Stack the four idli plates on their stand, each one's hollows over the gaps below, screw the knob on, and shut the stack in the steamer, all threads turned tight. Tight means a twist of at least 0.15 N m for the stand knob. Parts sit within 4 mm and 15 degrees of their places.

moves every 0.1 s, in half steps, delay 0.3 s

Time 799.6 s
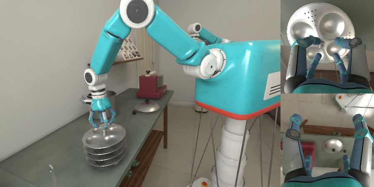C517 R597524522500600500411500455126t500427623i572500623m500572623r428500623e659502536 L455578393501600501453500588044t500529622i528500622m500471623r471500623e499473368

L499500600503474501500t500493498i490500497m500510496r510500496e453644467
L501500601502472503500t500498500i498500499m500502499r502500499e454666490
L506500610500472504500t500492497i487500495m500513495r513500495e460646535
L514500612498470501500t500501501i501500501m500498501r498500501e469608567
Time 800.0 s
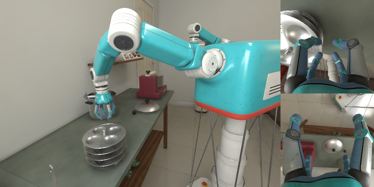C517 R596524522500600500411500455126t500427623i572500623m500572623r428500623e659502536 L453579416503600500437502577037t500525623i525500623m500475624r475500623e490489367

L522498612500470500500t500496498i494500498m500506498r505500498
L526498608501472502500t500503502i505500503m500495503r494500503
L529500606501472502500t500502501m500496502
L534502605500472500500t500502502
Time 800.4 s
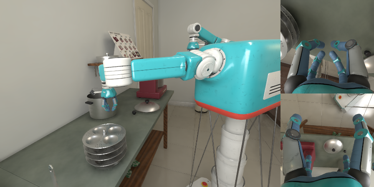C517 R596524522500600500411500455126t500427623i572500623m500572623r428500623e659502537 L454580442501600500420501560024t500520622i517500621m500483621r483500621e481519372

L539506602500472500500r498500501
L544510599500472500500
L549512596500472500500
L555516593500472500500
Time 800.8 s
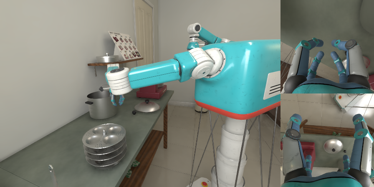C517 R596524522500600500411500455126t500427623i572500623m500572623r428500623e659502537 L461581466501600500409501542029t500522623i521500623m500479623r479500623e479531392

L557520589500472500500
L556534583500470500500
L551550575501472502500t500502500i502500500m500497500r498500500
L537560552501476502500t500510500i511500500m500489500r490500500
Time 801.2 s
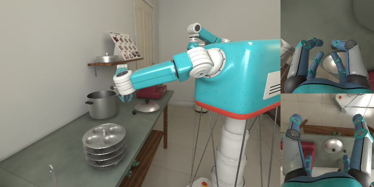C517 R596524522500600500411500455126t500427623i572500623m500572623r428500623e659502537 L471584487501600500402501522029t500522623i521500623m500479623r478500623e482537413

L521560527500482500500i510500500m500490500
L510540508502490499500
L503514501502496499500
hold
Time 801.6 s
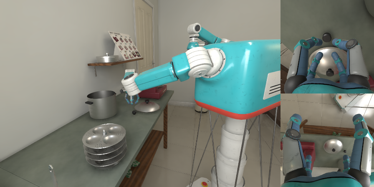C517 R596524522500600500411500455126t500427623i572500623m500572623r428500623e659502537 L480594501500600500400500504035t500524623i523500623m500476623r476500623e489543428

hold
L503518498501500502500t500498500i498500500m500502500r501500500
L505538497t500495499i494500499m500506499r506500499
L505546497t500499500i499500500m500501500r501500500
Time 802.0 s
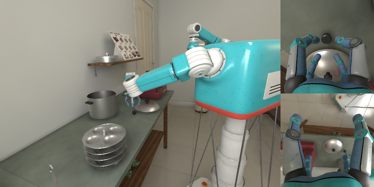C517 R596524522500600500411500455126t500427623i572500623m500572623r428500623e659502537 L481600502500600500400500499049t500531623i531500623m500469623r469500623e491546430

L502542499
L501538497r499500500
L502532499t500496500i496500500m500504500r504500500
L502520499t500488500i488500500m500512500r512500500
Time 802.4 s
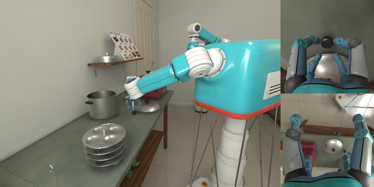C517 R596524522500600500411500455126t500427623i572500623m500572623r428500623e659502537 L482607502500600500400500499043t500528623i528500623m500472623r472500623e492549429

L500508500t500488500i488500500
Lt500496499i495500499m500504499r504500499
L501498497t500488494i482500491m500518491r518500491
Lt500478486i468500479m500532479r531500480
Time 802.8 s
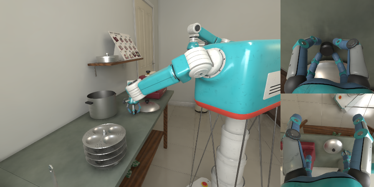C517 R596524522500600500411500455126t500427623i572500623m500572623r428500623e659502537 L482614502500600500400500499033t500523623i524500624m500476623r476500623e494551430

Lt500471480i461500469m500539470r538500470
Lt500473482i462500471m500537472r537500472
Li463500471
L502492499
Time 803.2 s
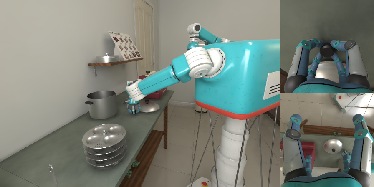C517 R596524522500600500411500455126t500427623i572500623m500572623r428500623e659502537 L482615502500600500400500499025t500519622i519500622m500481622r481500622e494552430

L502466499500492500500
L500434500500482500500e488486495
L500410500500474500500
L502396499500470500500
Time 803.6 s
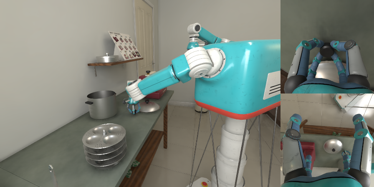C517 R596524522500600500411500455126t500427623i572500623m500572623r428500623e659502537 L482614502500600500400500499024t500518622i519500622m500481622r481500622e494551430

L501388497500466500500
L500388496500466500500
L499388491500466500500e482448501
L497390483500466500500e475432494
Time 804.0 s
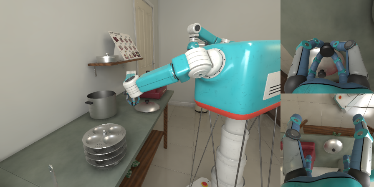C517 R596524522500600500411500455126t500427623i572500623m500572623r428500623e659502536 L482594502499600500402500479024t500518622i519500622m500481622r481500622e491546429

L495398468499466498500e469418474
L490404450499466498500e468418456
L485422430500466500500e469432435
L482444413499466498500e474464420
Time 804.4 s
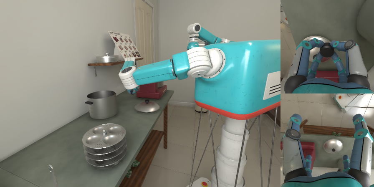C517 R596524522500600500411500455126t500427623i572500623m500572623r428500623e659502536 L481571499499600500411499454024t500518622i519500622m500481622r481500622e486535428

L479466401499464498500e479484413
L477484398500466500500
L478500395500466500500
L477510393500466500500
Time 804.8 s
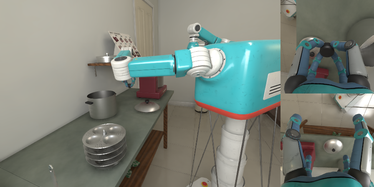C517 R596524522500600500411500455126t500427623i572500623m500572623r428500623e659502537 L478556484500600500426500433024t500518622i519500622m500481622r481500622e480521415

L477516393499466498500
L477518398499466498500
L477518398500466500500
L478520395500466500500
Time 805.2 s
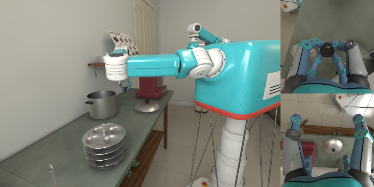C517 R596524522500600500411500455126t500427623i572500623m500572623r428500623e659502536 L473557461499600501446500416024t500518622i519500622m500481622r481500622e478516392

L478518395499466498500
L476518396497466499500
L474518397498466501500
L474518397501466502500
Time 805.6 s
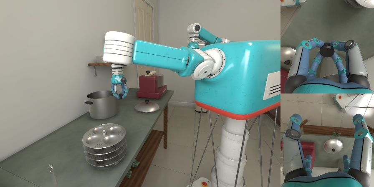C517 R596524522500600500411500455126t500427623i572500623m500572623r428500623e659502536 L468562438500600500469500405024t500518622i519500622m500481622r481500622e484501370

L476520396501466502500e544442488
L476522396500464500500
L474522397500464500500
L476524400500468500500
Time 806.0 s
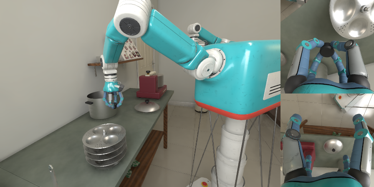C517 R596524522500600500411500455126t500427623i572500623m500572623r428500623e659502536 L462567416499600500494500400024t500518622i519500622m500481622r481500622e497479364

L482528418500474500500
L486528441498480501500
L492518467498488501500
hold
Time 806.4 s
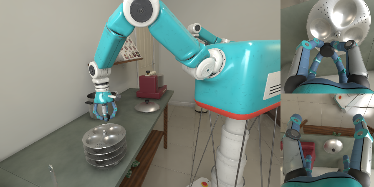C517 R596524522500600500411500455126t500427623i572500623m500572623r428500623e659502536 L458572397500600500517500401024t500518622i519500622m500481622r481500622e503472362

hold
hold
hold
L502502499502500499500
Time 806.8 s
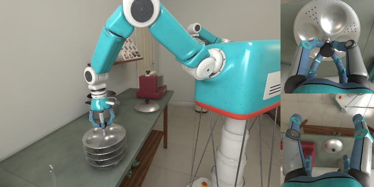C517 R596524522500600500411500455126t500427623i572500623m500572623r428500623e659502537 L456576389499600500527500404024t500518622i519500622m500481622r481500622e502473361

L502506499503500498500
L502510499
L501510497502500499500
L502510499
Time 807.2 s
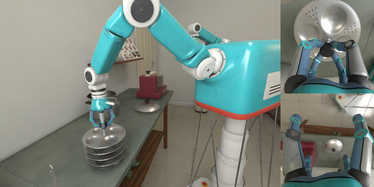C517 R596524522500600500411500455126t500427623i572500623m500572623r428500623e659502536 L456577389500600500527500404024t500518622i519500622m500481622r481500622e502473361

L502498499
hold
hold
hold
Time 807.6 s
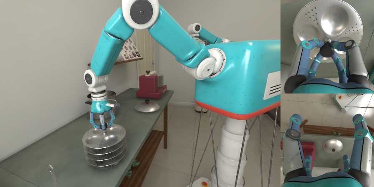C517 R596524522500600500411500455126t500427623i572500623m500572623r428500623e659502536 L457578389500600501527501404024t500518622i519500622m500481622r481500622e501474361

hold
hold
hold
L499498498
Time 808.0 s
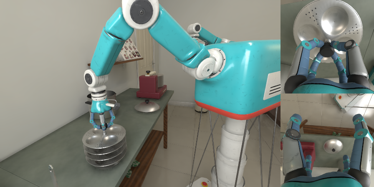C517 R596524522500600500411500455126t500427623i572500623m500572623r428500623e659502537 L457578389500600501527501404024t500518622i519500622m500481622r481500622e501474361

L498498497
L500500496
hold
L503500498
